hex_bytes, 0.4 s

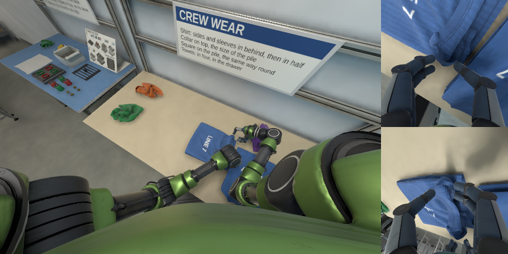R 325 804 384, -35 92 21, 68 40 -61, 35, tips 0 -27 146, 12 25 147, -12 25 146. L 206 803 198, -20 97 12, 97 21 -9, 35, tips 0 27 145, 12 -26 146, -12 -26 146. Base. Head -6 60. Camera 1694, 0 87 49, 100 0 0

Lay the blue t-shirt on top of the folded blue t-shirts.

7CE6CC6E456E86B800B8C8008008008008008008008008008747186AC6A5767800B7E800800800800800800800800800800800800800800
